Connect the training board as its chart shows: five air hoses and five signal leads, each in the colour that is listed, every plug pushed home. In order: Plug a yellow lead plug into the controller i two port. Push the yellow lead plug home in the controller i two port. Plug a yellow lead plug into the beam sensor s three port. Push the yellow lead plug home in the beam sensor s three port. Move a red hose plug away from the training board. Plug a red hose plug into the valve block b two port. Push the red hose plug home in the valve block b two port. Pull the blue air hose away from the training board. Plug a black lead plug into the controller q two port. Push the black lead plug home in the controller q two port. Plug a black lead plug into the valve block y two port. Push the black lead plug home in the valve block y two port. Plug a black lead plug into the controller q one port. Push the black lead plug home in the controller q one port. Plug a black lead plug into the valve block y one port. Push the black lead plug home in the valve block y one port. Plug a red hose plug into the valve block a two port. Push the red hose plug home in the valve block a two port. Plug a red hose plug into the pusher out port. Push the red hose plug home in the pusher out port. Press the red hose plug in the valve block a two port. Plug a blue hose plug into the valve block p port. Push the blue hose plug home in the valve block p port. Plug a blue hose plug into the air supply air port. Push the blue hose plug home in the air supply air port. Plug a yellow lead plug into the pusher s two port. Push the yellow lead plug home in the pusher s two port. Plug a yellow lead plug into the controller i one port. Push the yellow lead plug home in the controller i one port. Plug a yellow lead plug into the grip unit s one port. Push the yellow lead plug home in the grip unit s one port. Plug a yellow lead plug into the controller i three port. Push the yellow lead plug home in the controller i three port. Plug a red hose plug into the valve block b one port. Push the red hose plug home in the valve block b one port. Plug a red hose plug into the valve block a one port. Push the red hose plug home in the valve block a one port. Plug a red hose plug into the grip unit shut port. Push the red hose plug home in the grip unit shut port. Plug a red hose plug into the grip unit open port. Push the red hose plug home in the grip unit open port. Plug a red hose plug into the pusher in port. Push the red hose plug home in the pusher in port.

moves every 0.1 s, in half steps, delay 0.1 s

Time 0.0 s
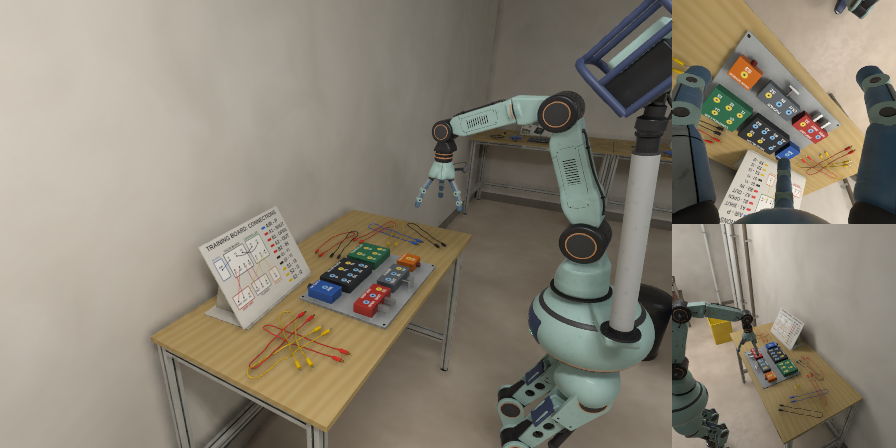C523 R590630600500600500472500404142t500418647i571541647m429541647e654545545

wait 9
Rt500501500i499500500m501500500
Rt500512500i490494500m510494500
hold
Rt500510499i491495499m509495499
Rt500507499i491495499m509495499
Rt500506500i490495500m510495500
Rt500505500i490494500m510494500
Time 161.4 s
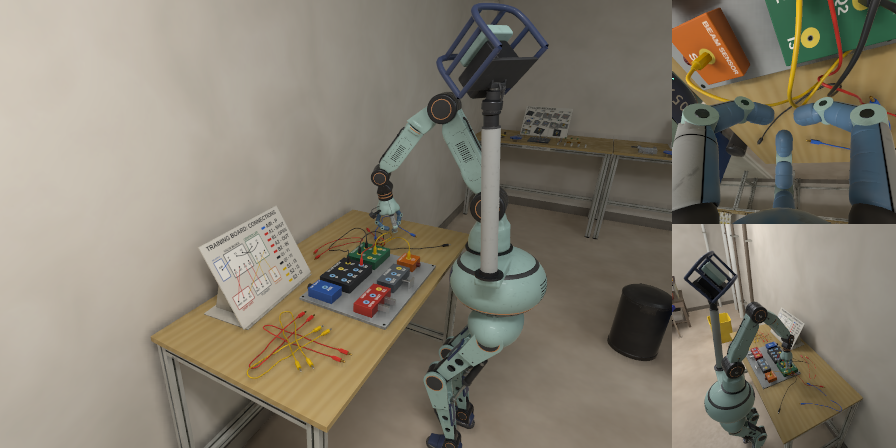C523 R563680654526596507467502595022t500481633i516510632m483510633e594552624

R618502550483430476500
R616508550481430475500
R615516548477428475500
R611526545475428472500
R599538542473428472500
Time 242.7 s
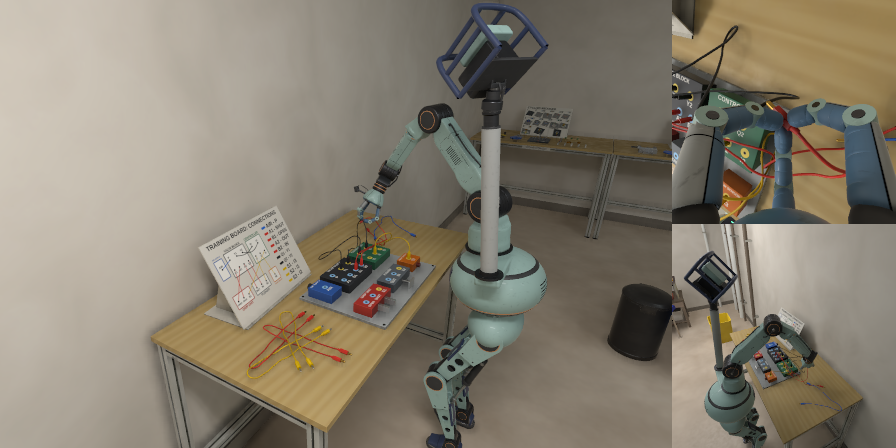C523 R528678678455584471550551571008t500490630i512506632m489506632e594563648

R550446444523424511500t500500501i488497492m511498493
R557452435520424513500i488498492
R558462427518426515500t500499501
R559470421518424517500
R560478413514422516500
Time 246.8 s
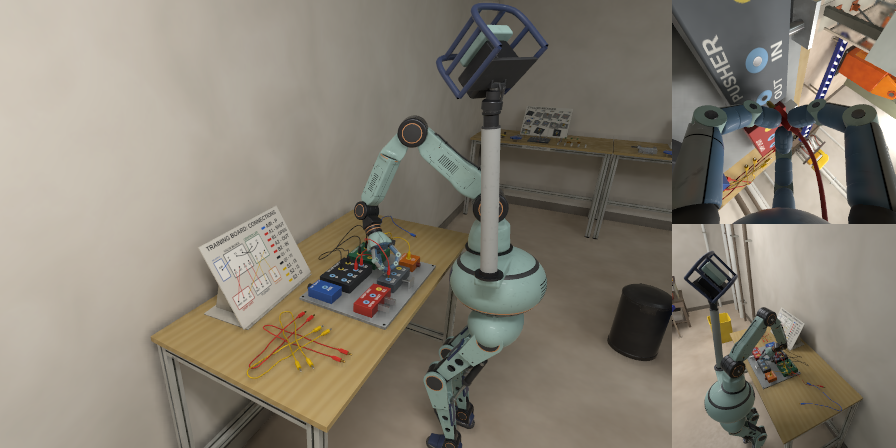C523 R546692585529568432521427435009t500488632i512506632m489506632e567572621

R498508500
R500508500
hold
hold
Rt500504496i491496494m508496495
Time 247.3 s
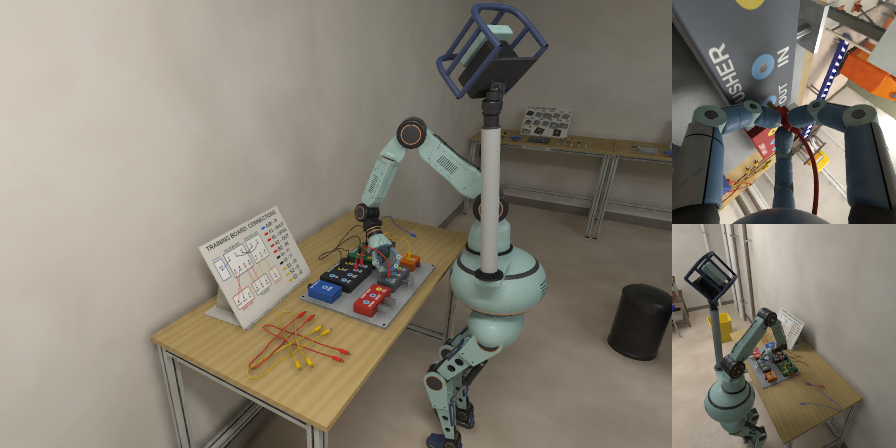C523 R546694585529568432521427435009t500488632i512506632m489506632e566573621

hold
R500500500502500500500t500506495i489495492m510495492
R500500500512500504500t500508495i482492486m517491486
R500500500519500509500t500510494i478490481m521490481
R500500500525500511500i478490480m522489480
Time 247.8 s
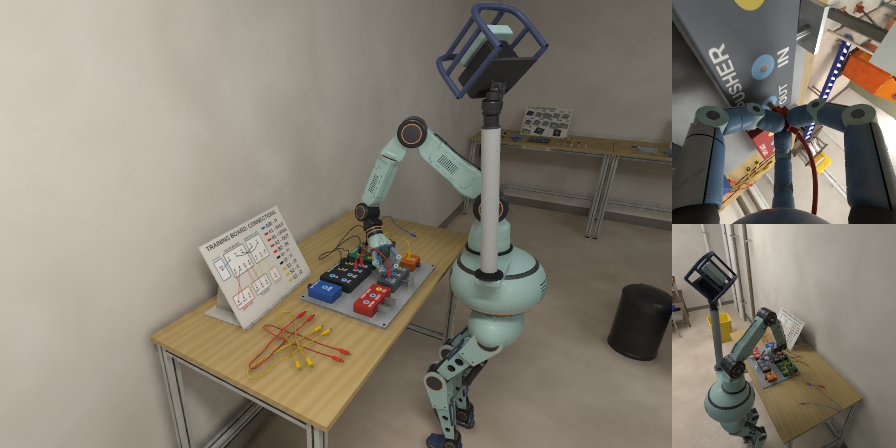C523 R546694585528570435522429433006t500492628i512505632m488505631e567572620

R498500502523500509500t500507496i478490479
R498504502515500506500t500505498i477490478m522489478
R498510502t500509495i477489479m523488479
R498512502
R498512502
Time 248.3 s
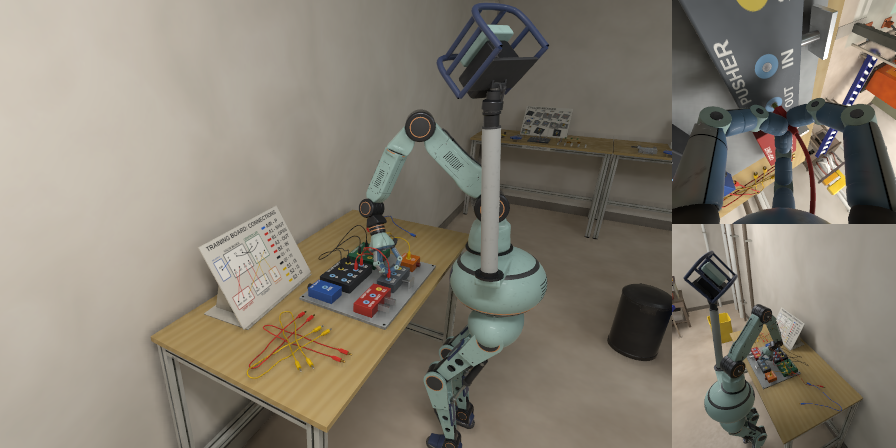C523 R546695585523581446526442423004t500495626i512505632m489506632e571566616

hold
Ri476487478m523486478
hold
hold
R500502502
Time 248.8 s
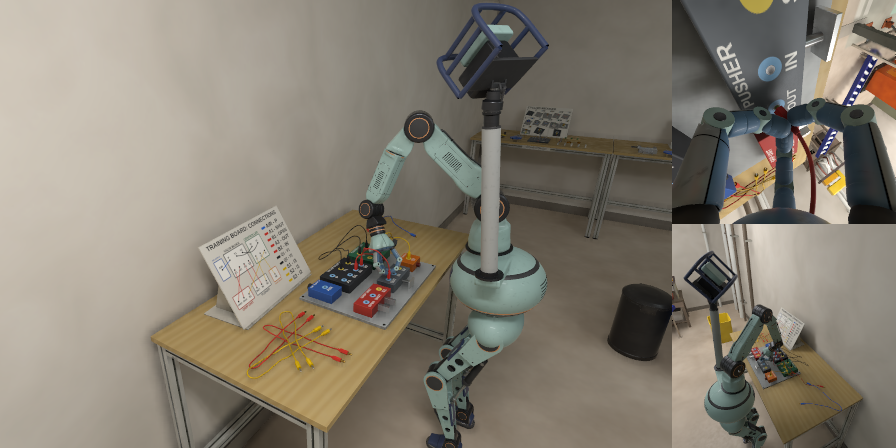C523 R546695585523581446526442423003t500498625i512505633m489507633e570567616

Rt500507497i475487476m524486477
hold
R498506502
R498508502
R497510504t500504500i474488475m525486476
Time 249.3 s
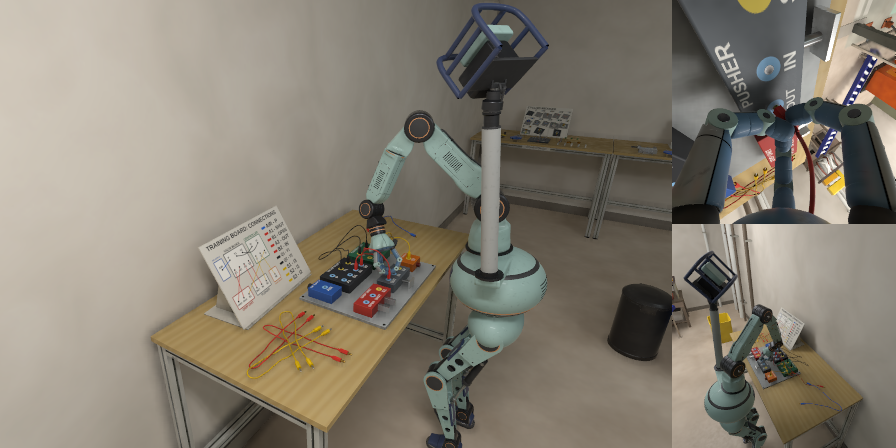C523 R546695585523581446526441423002t500502622i512504633m489506633e570567616

R497510504t500503501
Rt500503501
Ri473488475
Rt500503501
Rt500503500
R498508502t500497504i480491482m519489483
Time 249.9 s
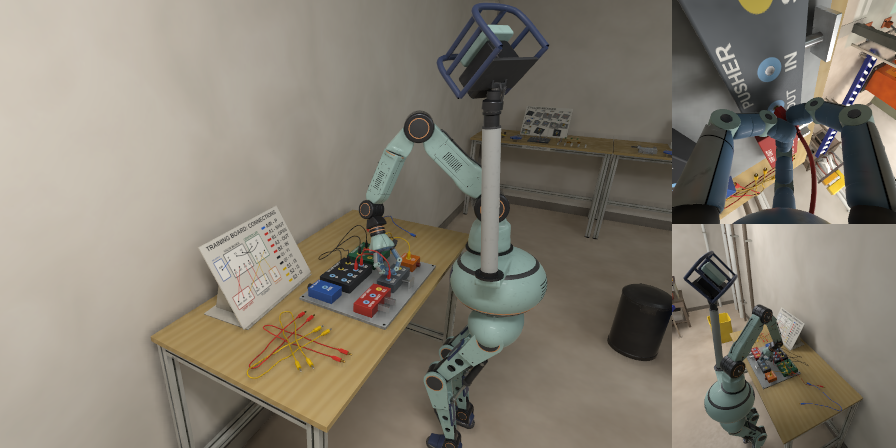C523 R546696585523581446526441423003t500503622i512504634m489507634e570567616

R498506502t500486508i493498493m506496493
R498504502t500482510i503504498m496502499
Rt500480510i505506499m494504499
R500502500506500501500t500485506i505506499m494505500
R502498498511500506500t500494501i504504500m496503500
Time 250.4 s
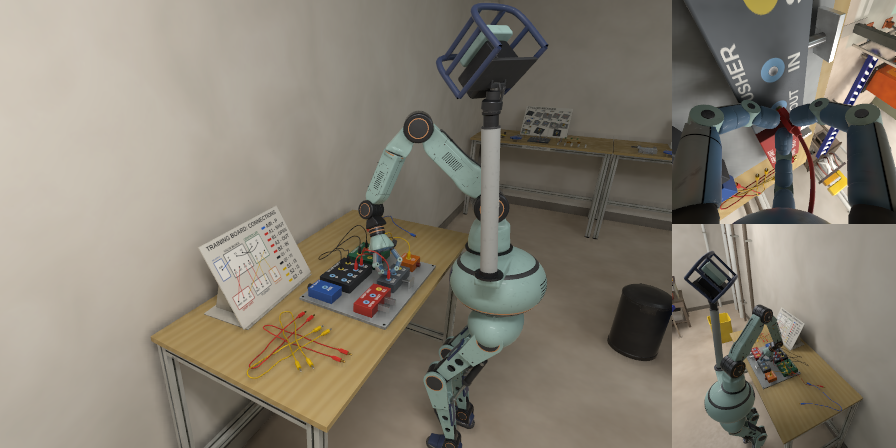C523 R546696586523582448526443422019t500484632i516509632m484509632e570567616

R503498496523498509500t500496501i501501500m499501500
R503498496535498513500t500498501
R503496494538500515500t500500501
R503496494540500517500t500501500
R503496494540500517500
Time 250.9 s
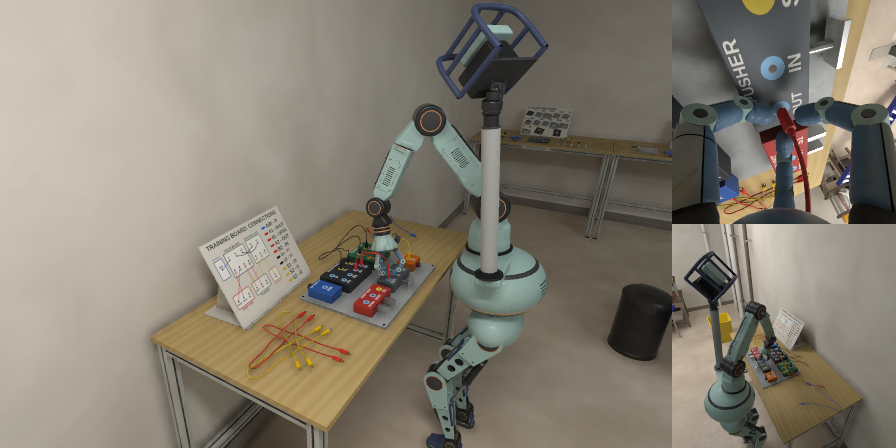C523 R546696586512596475532472410023t500480633i517510632m483510632e578558606

R501496492538500517500
R501498492532500514500
R501498496525500511500
R498498498515500506500m500499501
hold
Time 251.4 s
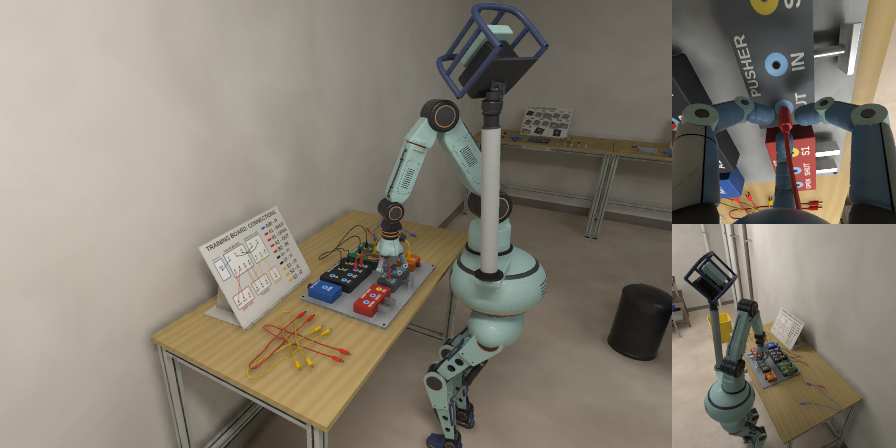C523 R546695585500600500534500406023t500481633i517510632m483510632e583555598

hold
R502500502500500500500
hold
R500500500
Rt500501500m502499500
Rt500505500i496498501m505498500
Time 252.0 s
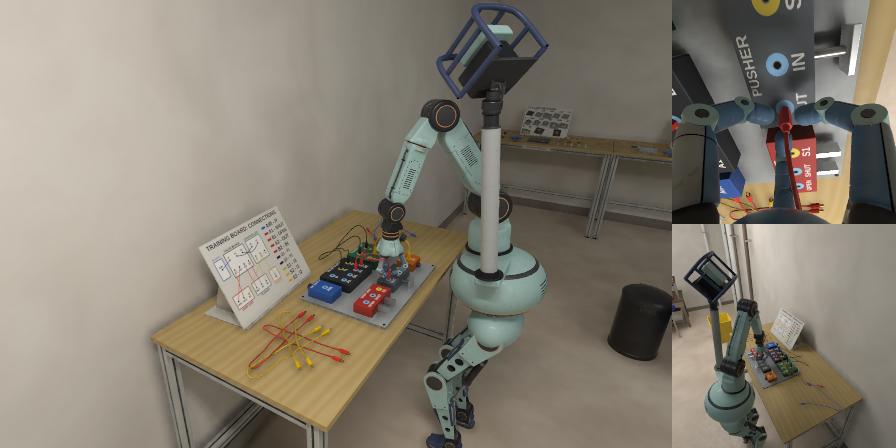C523 R546695585500600501534500406022t500481633i517510632m483509633e583555598

Rm505498500
Rt500505500i496497500m505497499
Rt500504500i495497500m505497500
Rt500504500i495497500
Rt500502498i496497497m504498497
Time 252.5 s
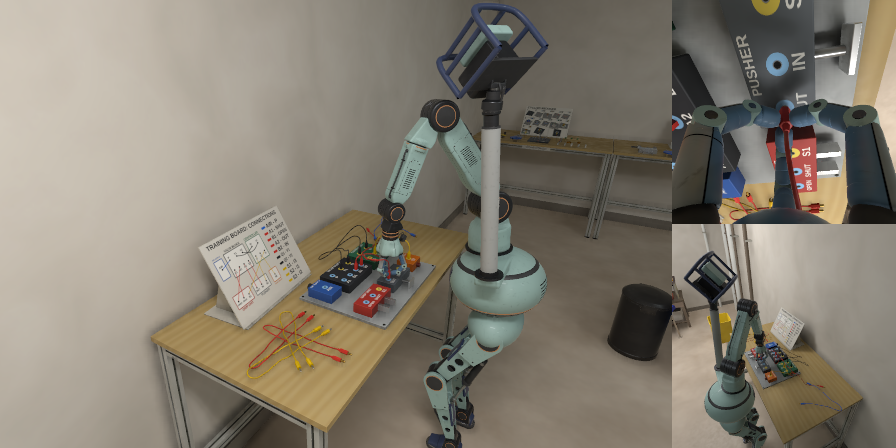C523 R546695585500600501534500406009t500488633i512507634m490506634e583555598

Rt500507495i490494492m510494492
R500502500t500509493i487492489m514492489
R500502500t500506497i491495494m509495494
R500504498m509495494
R500510498
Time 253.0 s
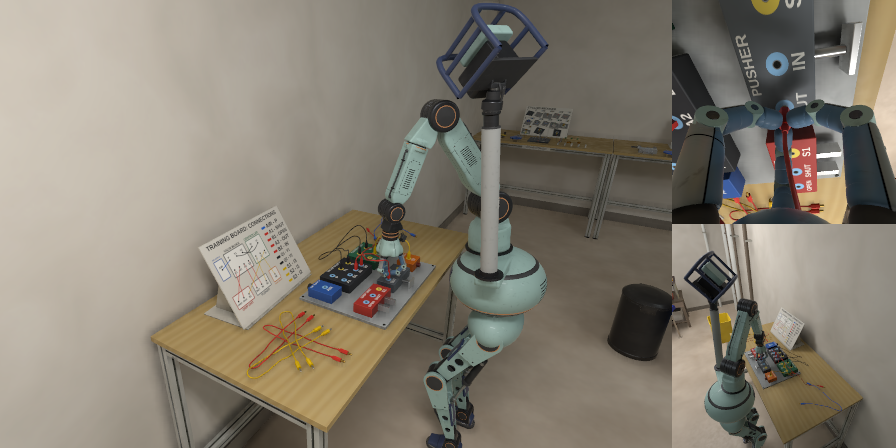C523 R546695585500600501534500406006t500490632i511505632m490505632e583555598

R500516500
R500520500t500506496i490495493m511495493
R500524500t500508496i488494492m512494492
R500524500t500509495i486493491m514493491
Rt500510494i485492490m515492489
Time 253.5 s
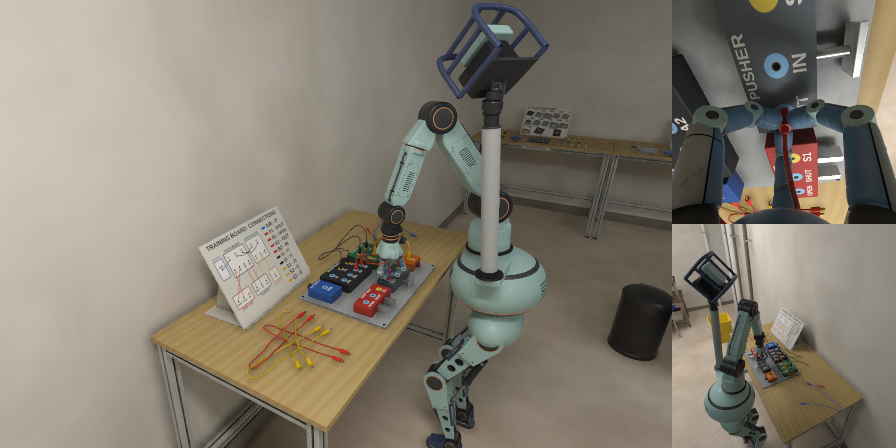C523 R546698585500600501534500406006t500489631i511506631m491505631e581557597

R502510500
R502504500t500511494m516491489
R502500500i484492489
R500496500
R500496500t500510494i486492490m514492489
Rt500509494i487493491m513493490
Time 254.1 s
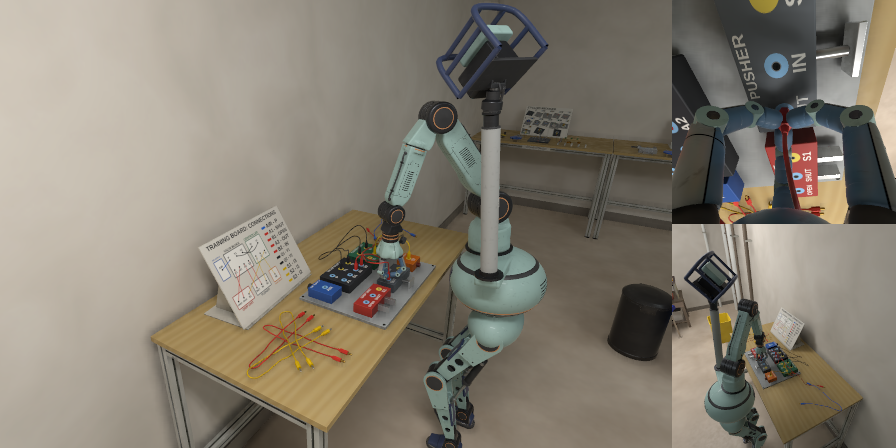C523 R546697585500600501534500406006t500490632i511505632m491505633e581556598

Rt500507495i489494492m512494492
Rt500506496i490495494m510495493
Rt500505496i491496494m509495494
Rt500504497i493497495m507496495
R500500500t500499498i498500497m501500497
Rt500493500i504503499m495504499
Rt500492500i506504500m493505500
R500492500t500493501i506504501m493505501
R500482500t500497500i503502501m495503501
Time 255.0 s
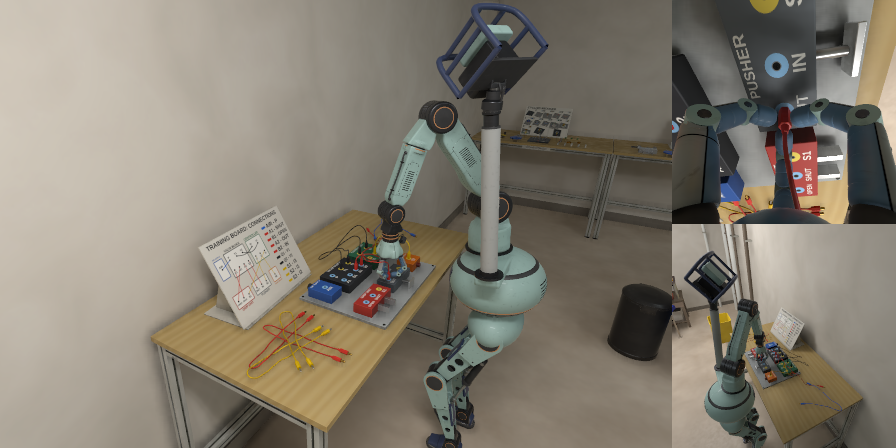C523 R546697585500600501534500406018t500482632i515508632m486508632e581556598

R500466500500506500500
R500450500500518500500
R498446502500538500500
R496456503500562500500
R491464505500578500500
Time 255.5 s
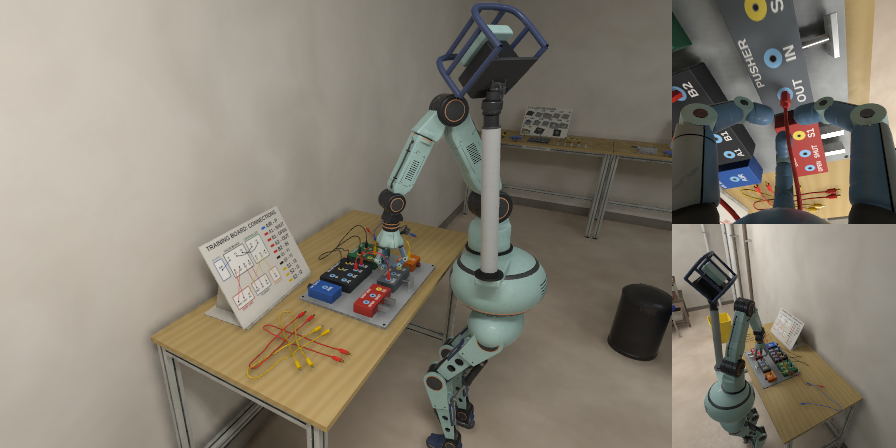C523 R545685585500600500506500400023t500480632i517510633m482510633e591550600

R487468506500584500500
R485472508500588500500
R482476512500590500500m501499500
R478480513500592500500
R478484513500588500500
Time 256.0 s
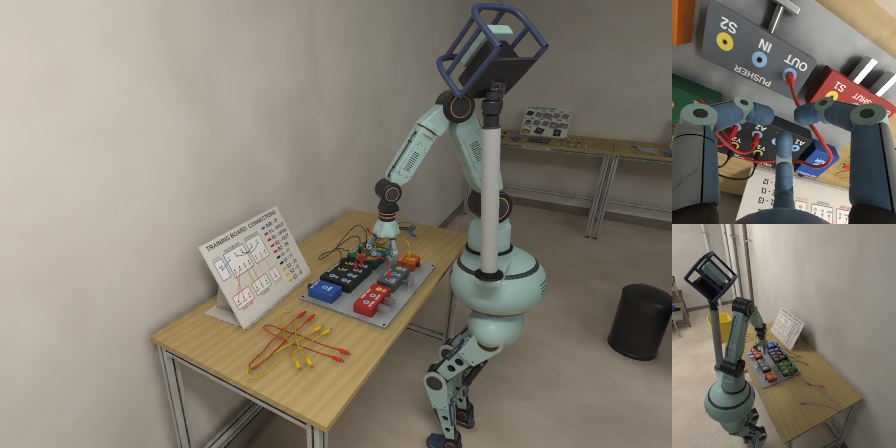C523 R542678587500600500437500422023t500480632i517510633m482510633e595548601

R476490515500588500500
R474492517502588500500
R474496517502592500500
R472498516500588502500
R471500518500588502500
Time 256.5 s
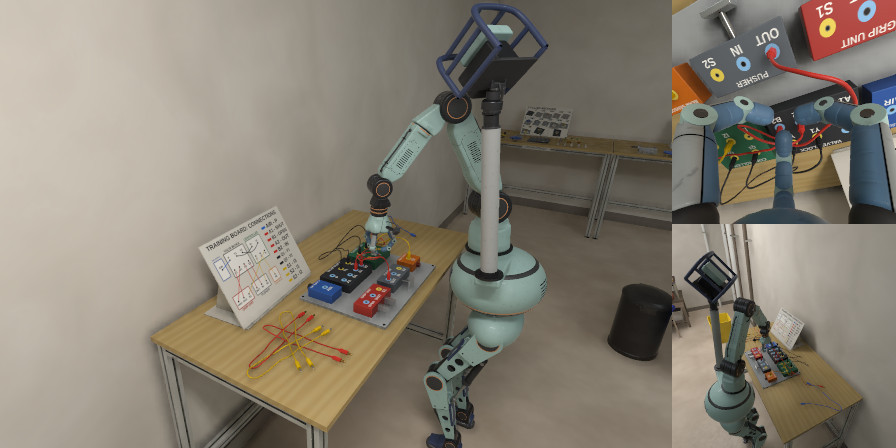C523 R534675592500600500400500503023t500480632i517510633m483509633e593549603

R471502518500590500500
R472500516500590500500
R472500516500590502500
R472500516500588502500
R471500518500590500500
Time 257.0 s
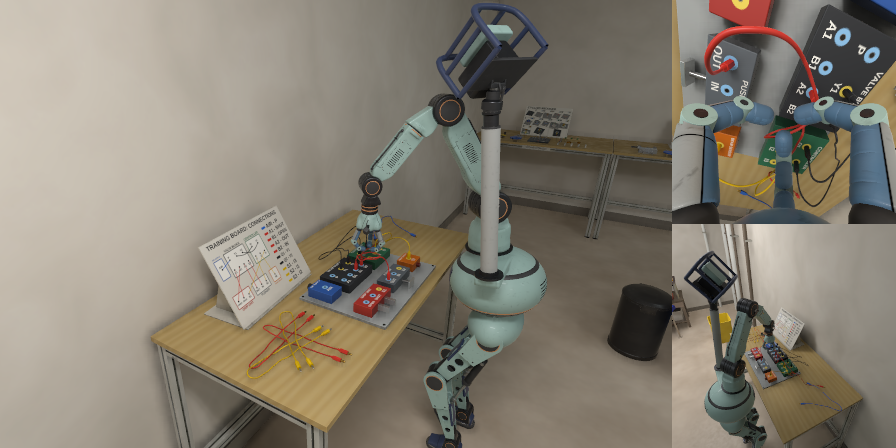C523 R527675596500600500430500572023t500480632i517510633m483509633e589551604

R476500517500588500500
R476502515500590500500
R478504513502590502500
R480508511502588500500
R483514510500588500500
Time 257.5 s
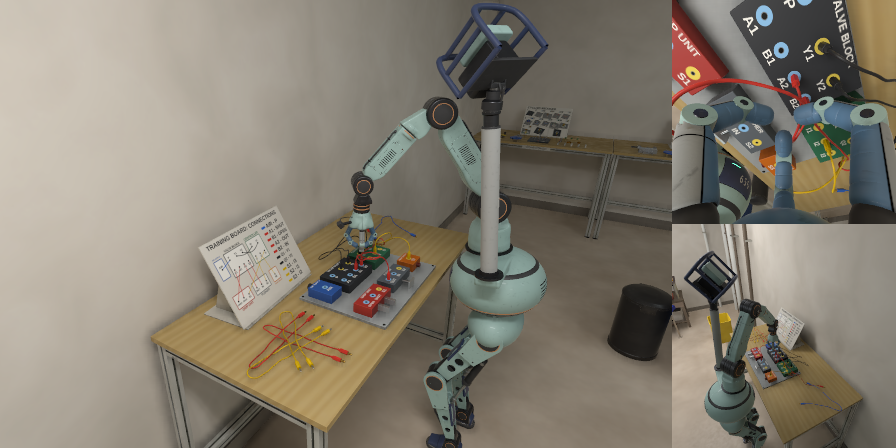C523 R520676600500600500506500600023t500480632i517510633m483509633e585554605

R485520510500590500500
R489520507500574502500
R494518503500554502500
R498526502500548500500
R498544502500552500500
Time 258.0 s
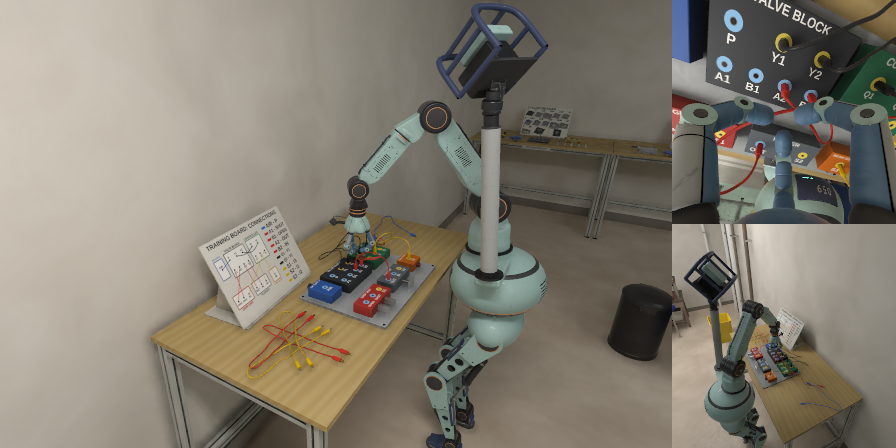C523 R517682602500600500571500570023t500480632i517510633m483509633e579558606

R496540501500542500500
R498520502500522500500
hold
R502500500
hold
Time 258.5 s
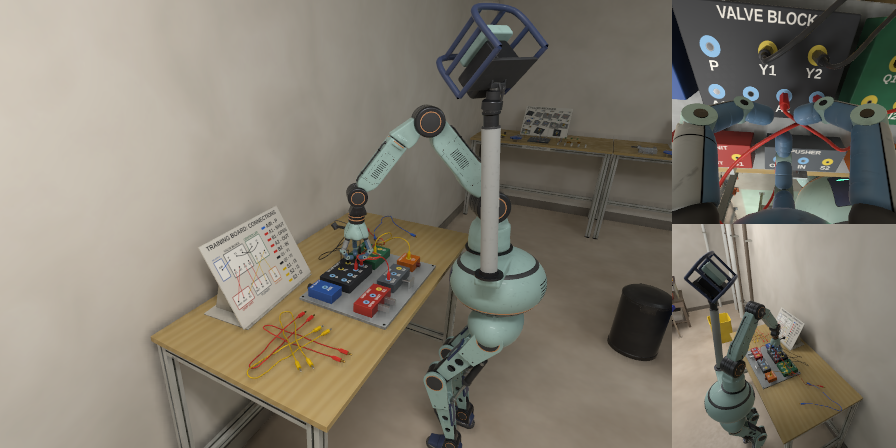C523 R517687603500600500584500554023t500480632i517510633m483509633e576561606

R500508500
R502518500
R502524500500498500500
R500526500
R500526498
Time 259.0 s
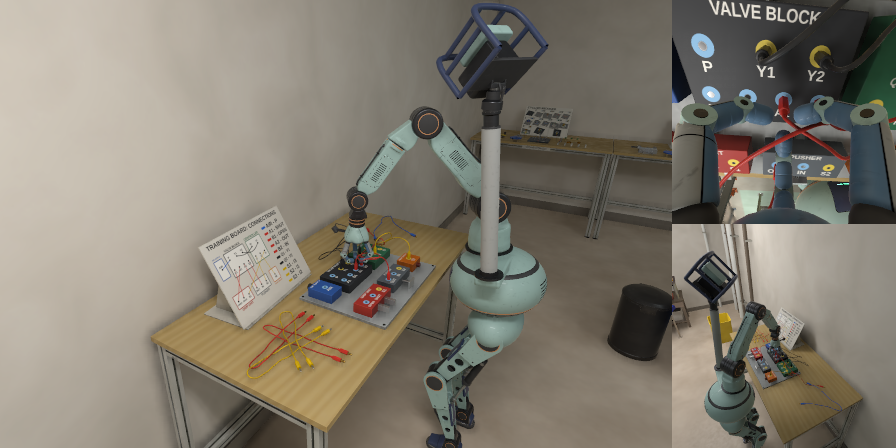C523 R517692603500600500583500555023t500480632i517510633m483509633e573563606

R502526498
R502520500
hold
hold
Rt500501500i499499500m501500500
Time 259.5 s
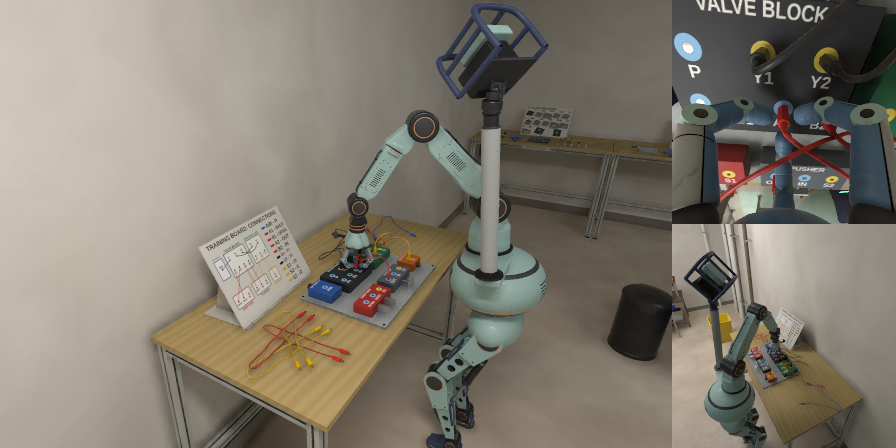C523 R517696603500600500583500555023t500481632i517510633m483509633e571565606

Rt500505500i496497500m505498500
hold
Rt500504500i495498500m505497500
Rt500504501i495498500m505497500
Ri496498500
Rt500502498i496497497m504497497
